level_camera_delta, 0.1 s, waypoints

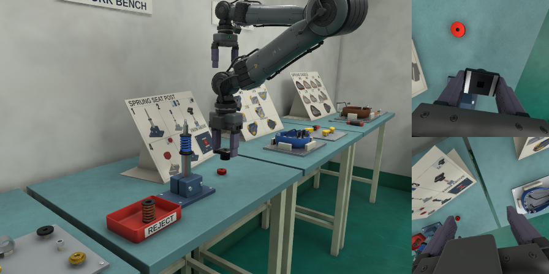R 79 -1 1294, 0 100 0, 79 0 62, 94. L 61 261 912, 0 100 0, 77 0 -64, 56. Base. Camera 376, 0 23 97, 100 0 0

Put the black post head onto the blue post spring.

R500500500 L480425495500500500487 B500500500
